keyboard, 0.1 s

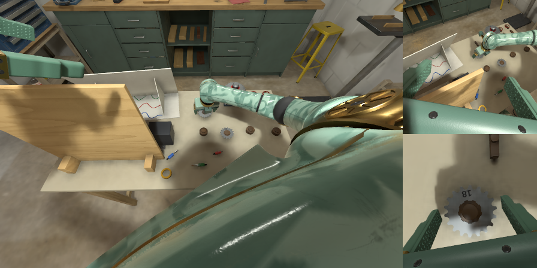R 20 594 516, -6 94 33, 99 0 17, 90. L -227 115 218, 38 61 69, 80 15 -58, 110. Base. Camera 621, 0 85 53, 100 0 0

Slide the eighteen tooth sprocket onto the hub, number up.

R> x26
